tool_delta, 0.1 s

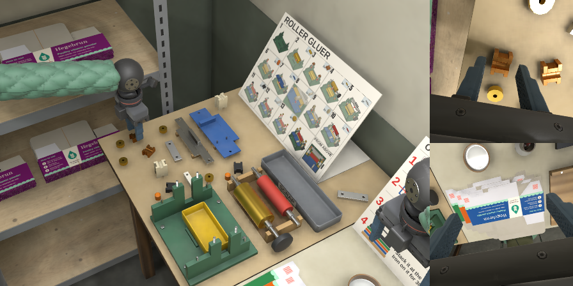R 335 800 476, 0 100 0, 49 0 -87, 110. L -219 1071 1059, 0 100 0, 58 0 -81, 40. Base. Camera 1103, 1 73 69, 100 -1 0

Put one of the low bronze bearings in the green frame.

R500500500 L499500509500500500500
